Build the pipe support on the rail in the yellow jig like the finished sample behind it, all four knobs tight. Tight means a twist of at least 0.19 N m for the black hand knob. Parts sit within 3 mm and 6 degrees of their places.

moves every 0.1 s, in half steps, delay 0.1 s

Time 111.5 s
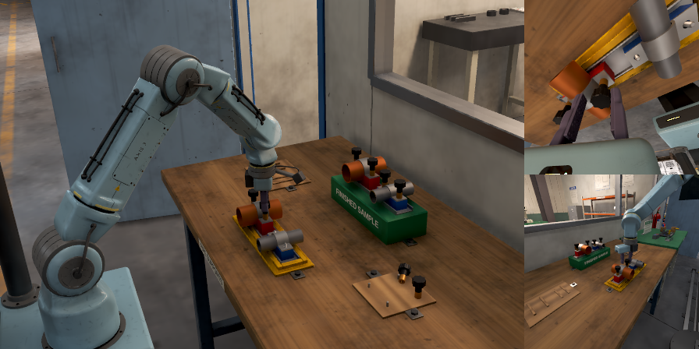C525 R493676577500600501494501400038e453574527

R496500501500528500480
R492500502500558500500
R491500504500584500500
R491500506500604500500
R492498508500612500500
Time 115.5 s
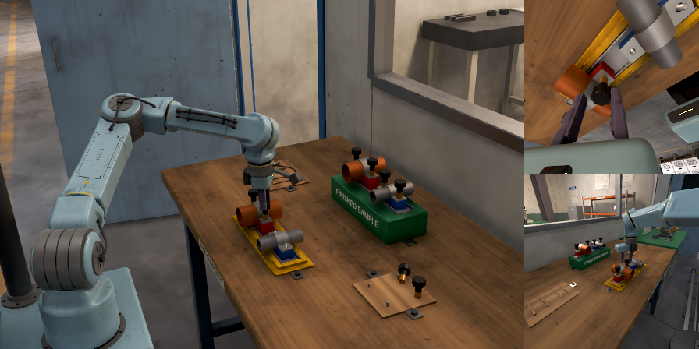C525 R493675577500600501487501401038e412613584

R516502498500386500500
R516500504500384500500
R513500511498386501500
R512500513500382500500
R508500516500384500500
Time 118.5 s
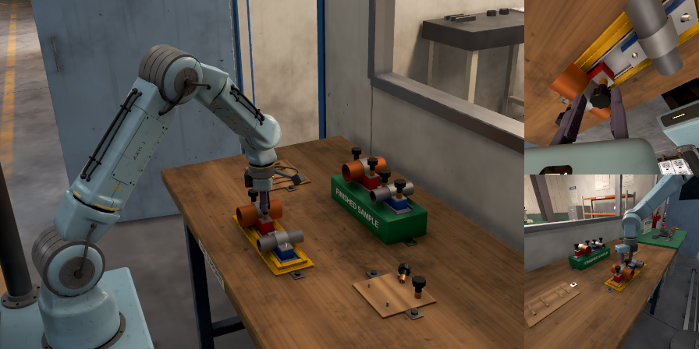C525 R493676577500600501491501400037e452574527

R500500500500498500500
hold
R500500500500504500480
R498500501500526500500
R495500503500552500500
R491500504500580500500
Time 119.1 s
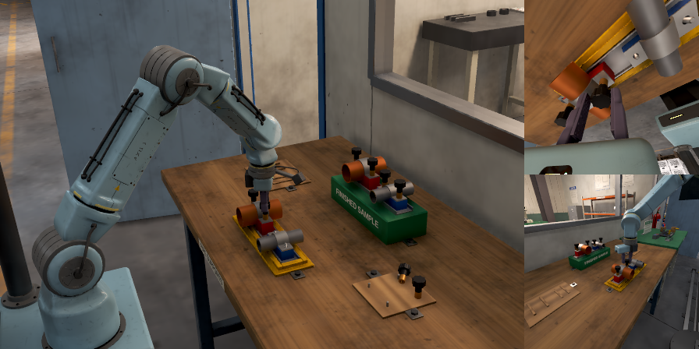C525 R493676577500600501486501401026e453574528

R489500507500602500500
R490500509500612500500
R492500510500616500500e464500538
R495500512500614500500
R497500513500616500500
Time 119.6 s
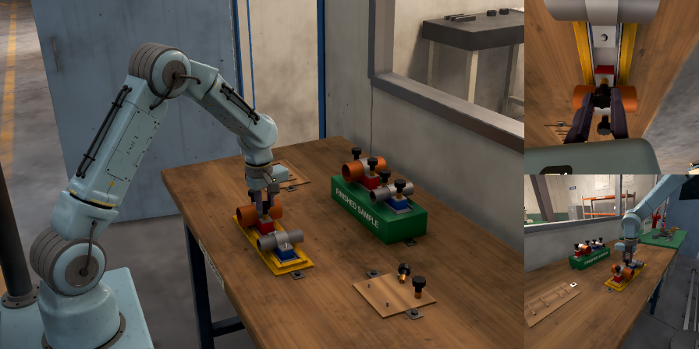C525 R490676579500600501412500453024e445573535

R502500514500616500500
R504498514500614500500
R507498513500616500500
R509498510500614500500
R510498508500616500500
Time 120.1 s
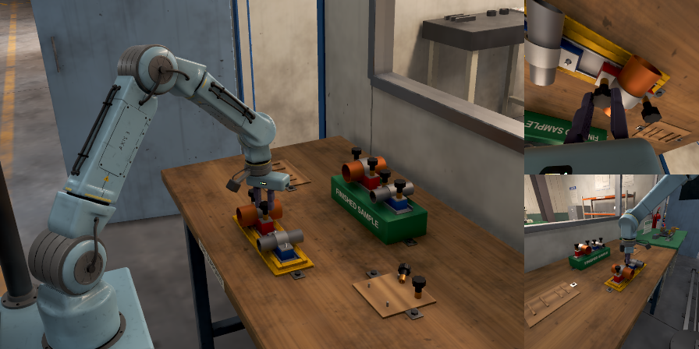C525 R490676582500600501418499558024e438575544

R512498507500616500500e474520542
R515498502500616500500e474522544
R515498500500616500500
R514498496500618500500
R513498495500618500500
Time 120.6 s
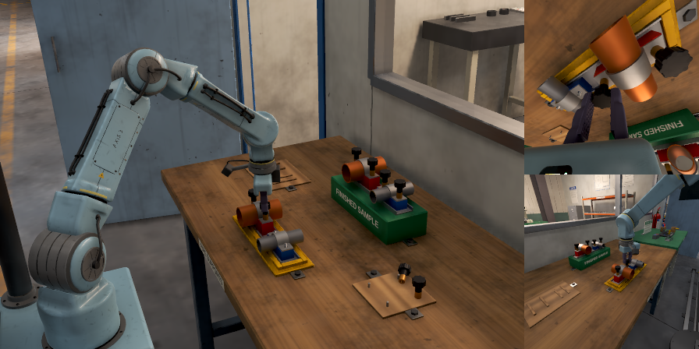C525 R493676584500600501502499600024e431580555

R513496493500614500500
R510496489500614500500
R507496488500612500500e475532538
R505496486500614500500
R501496487500618500500
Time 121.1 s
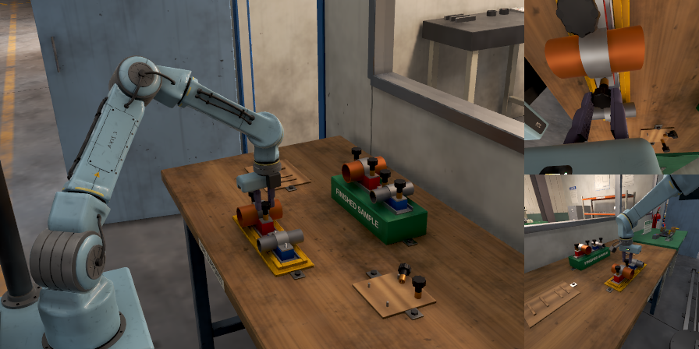C525 R496676582500600501594500533024e426588565

R498496486500616500500
R495496487500614500500
R493496489500614500500
R491494490500614500500
R490494492500616500500e471554539
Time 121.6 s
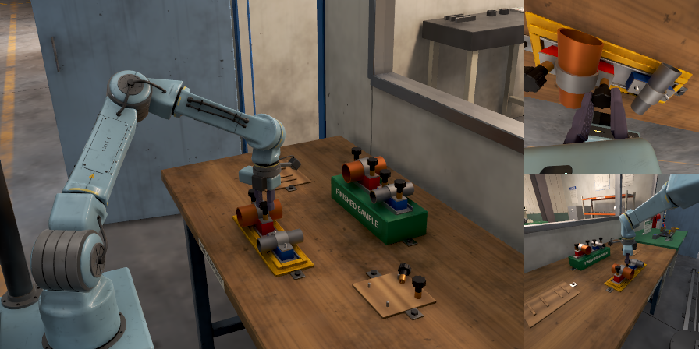C525 R495677579500600501572501430024e419599575

R487494497500616500500
R487494499500614500500
R490494501500594500500
R492494502500570500500
R494494502500540500500
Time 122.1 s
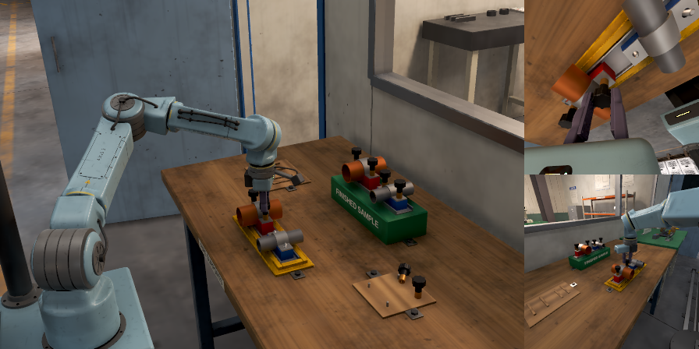C525 R493677578499600501476501403024e412614584

hold
R498494501500502500500
hold
R500494500500496500512
R501494498500474500500
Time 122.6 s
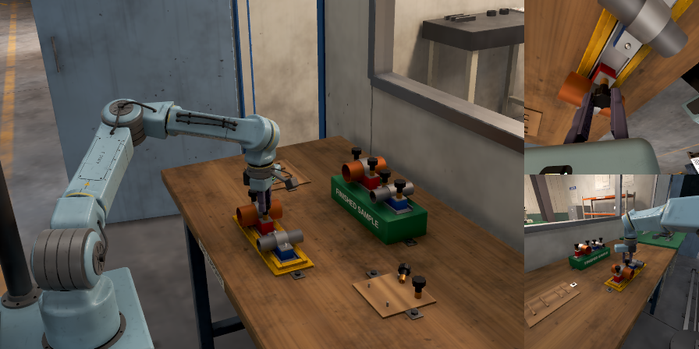C525 R492677578500600501458501409024e411617586

R505494495500446500500
R511500493500416500500
R514502492500394500500
R516500498500384500500
R516500504498384501500
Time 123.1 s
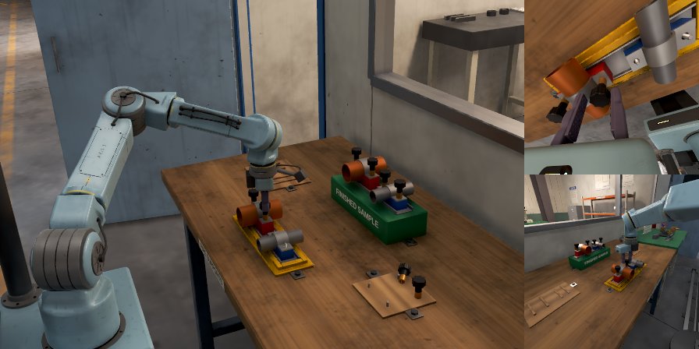C525 R494676577500600501516501401037e415607581

R513502511500386500500
R512500513500386500500e527462468
R508500514500388500500
R505500517500386500500
R502498516500386500500
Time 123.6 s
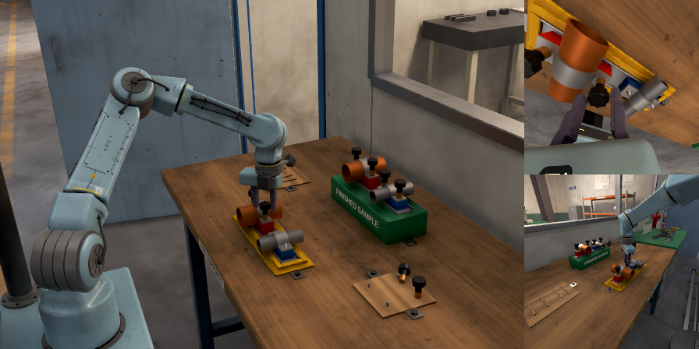C525 R497676579500600501592500460037e422594571

R498500515498386501500
R494500516498384501500
R489500515500384500500
R487500512501386502500e517474469
R484500510501386502500e515478469
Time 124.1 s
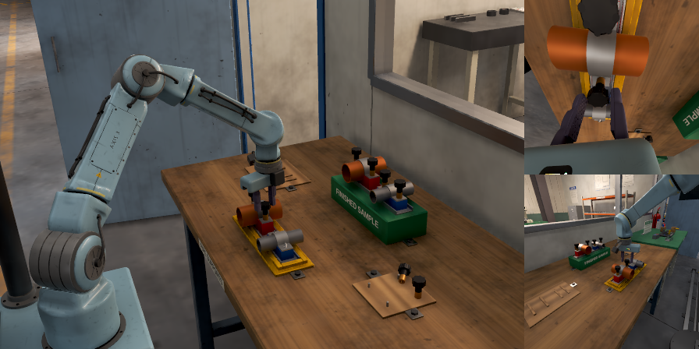C525 R496676584500600501570499571037e429585561

R483500506500386500500
R484500500500386500500
R484500496500386500500
R484502494500388500500
R483500492500386500500
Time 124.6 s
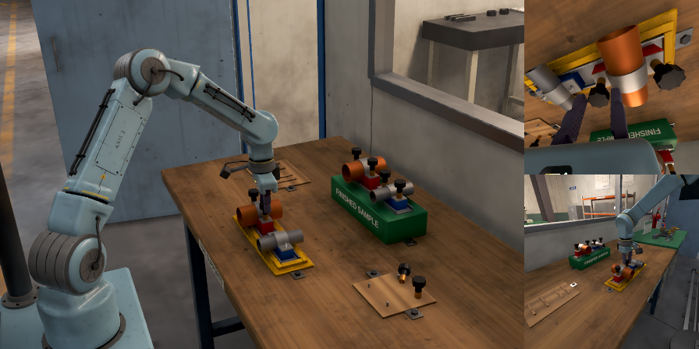C525 R492676585500600501468499595037e434578551

R487500489500386500500
R492500484500384500500e520484466
R495500483500384500500
R497500482500386500500
R502500483500386500500
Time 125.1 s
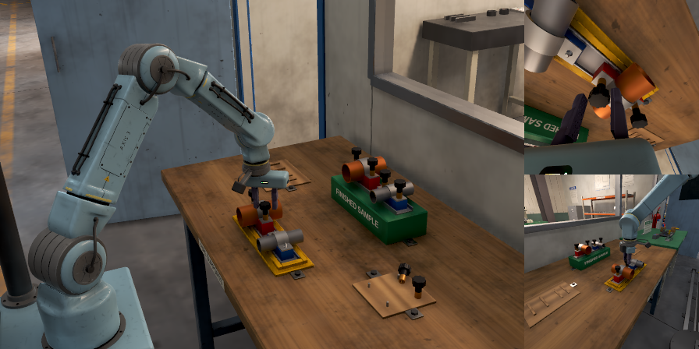C525 R489676582500600501403500526037e440574541

R504500484500386500500
R509502485500386500500
R513500488500388500500
R514500492501390502500e528506472
R512500499501406502500
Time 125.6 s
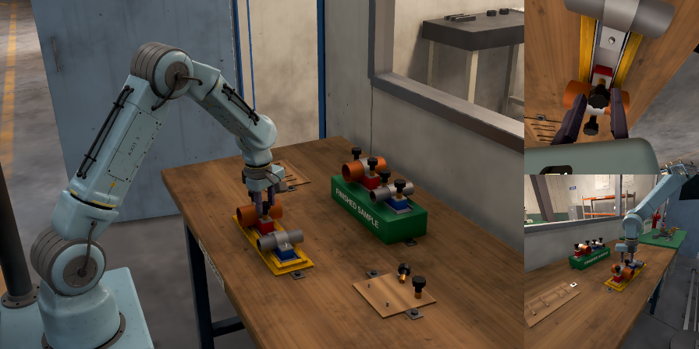C525 R491676577500600500441500419037e449573531

R509500504500426500500
R507500502502458499500
R502500501500484500500
hold
hold
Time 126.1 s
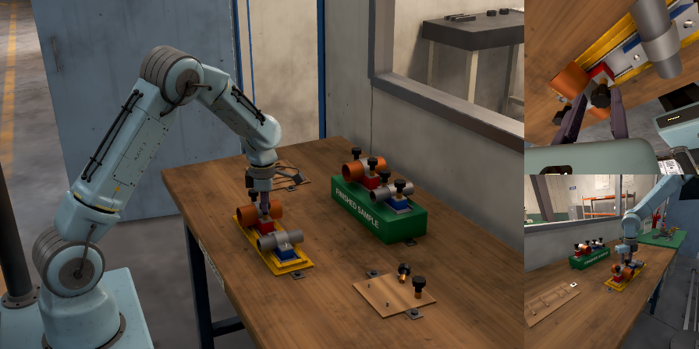C525 R493676577500600501494501400037e453574527

R498500501500528500481
R494500502500556500500
R491500504500582500500
R491500506500602500500
R490500509500612500500
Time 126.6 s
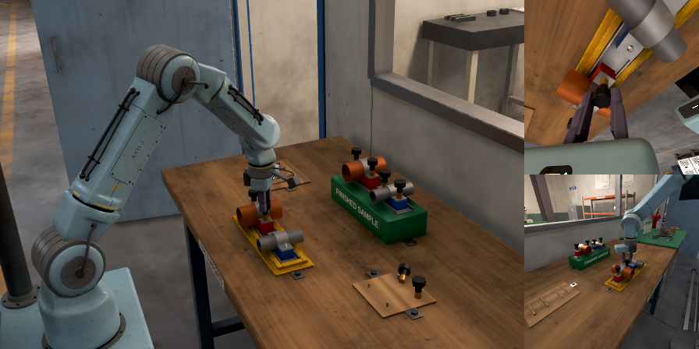C525 R492676578500600500457500410025e450574530

R492500510500612500491
R495500512500610500500e468500535
R497500511500614500500
R501500512500614500500
R503500512500614500500
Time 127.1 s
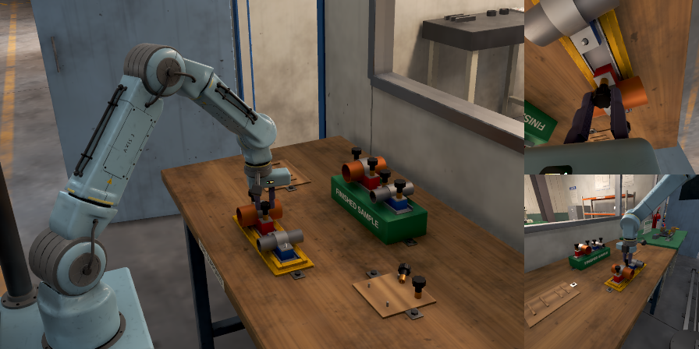C525 R490676580500600501400500493024e442574539

R505498511499612498500
R509498510499614498500
R510498508500614500500e473516540
R512498505500610500500
R513498503498612501500
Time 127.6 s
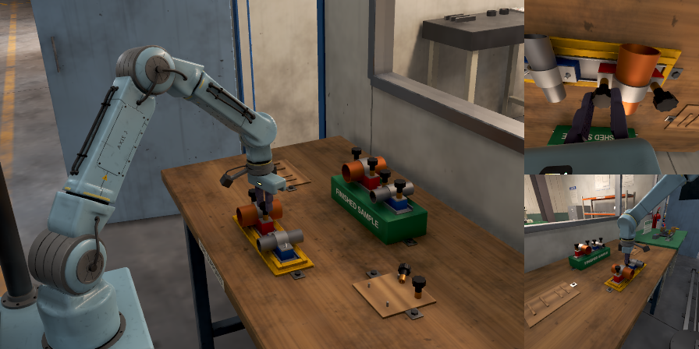C525 R491676583500600501446499584024e436577548

R513498501498612501500
R514498496499614498500
R513498495499612498500
R513498493498612501500
R510498491500612500500e475528539
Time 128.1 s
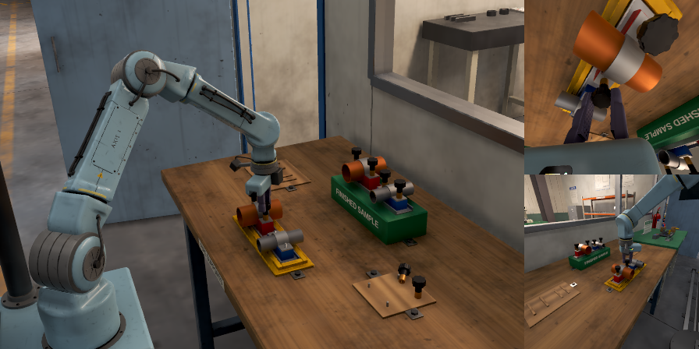C525 R494676584500600501549499587024e430582558

R507496488500610500500e473530540
R505496486500612500500
R503496487500610500500
R498496486500612500500
R496496486500612500500
